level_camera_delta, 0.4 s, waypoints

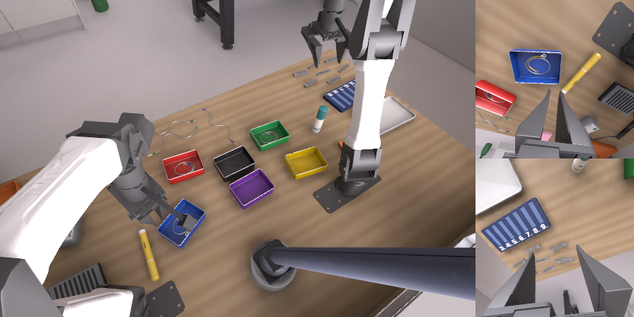R 286 513 721, 2 100 -2, -95 1 -30, 75. L -168 561 227, -8 100 4, -66 -2 -75, 17. Camera 646, 1 82 57, 100 -1 0

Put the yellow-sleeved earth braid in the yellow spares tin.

R501500500500500500500 L513509492501498501500
